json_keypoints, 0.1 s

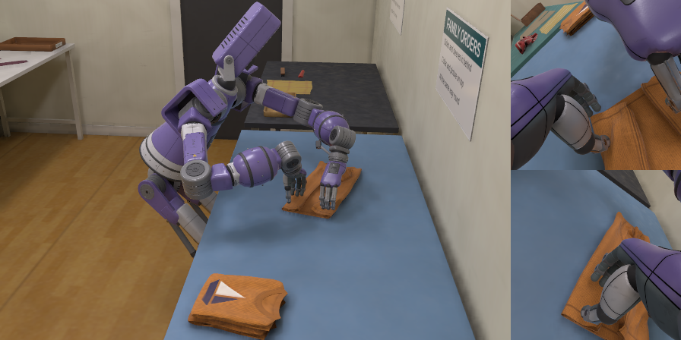R 428 -186 845, 0 0 -100, 0 100 0, 41, tips 15 19 124, 21 75 125, 4 74 125, -12 75 121. L 553 -186 844, 0 0 -100, 1 100 0, 39, tips 15 -20 124, 21 -74 125, 4 -74 125, -13 -75 122. Base. Camera 913 -1797 1720, -33 85 -42, 93 36 0
{"right": {"points": [428.3, -185.4, 964.7, 428.0, -215.9, 844.8, 428.2, -155.3, 844.7], "thumb": [15.2, 19.0, 124.2], "index": [21.0, 74.7, 125.5], "middle": [3.8, 74.4, 125.2], "ring": [-12.3, 75.3, 121.5]}, "left": {"points": [552.6, -186.2, 964.3, 552.8, -156.3, 844.4, 552.3, -215.5, 844.2], "thumb": [14.7, -19.7, 124.2], "index": [20.8, -74.1, 125.2], "middle": [3.8, -73.7, 125.2], "ring": [-12.7, -75.0, 121.8]}, "base": [0.0, 0.0, 0.000]}

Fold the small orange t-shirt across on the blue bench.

{"right": {"points": [427.9, -184.3, 959.4, 427.6, -214.9, 839.5, 427.8, -154.3, 839.3], "thumb": [15.1, 19.0, 124.2], "index": [21.0, 75.3, 125.4], "middle": [3.7, 74.8, 125.2], "ring": [-12.4, 76.0, 121.5]}, "left": {"points": [552.6, -184.7, 958.9, 552.8, -155.0, 839.0, 552.3, -214.0, 838.9], "thumb": [14.9, -20.2, 124.2], "index": [20.8, -74.2, 125.2], "middle": [3.9, -73.4, 125.2], "ring": [-12.6, -74.8, 121.1]}, "base": [-0.1, -0.2, 0.000]}
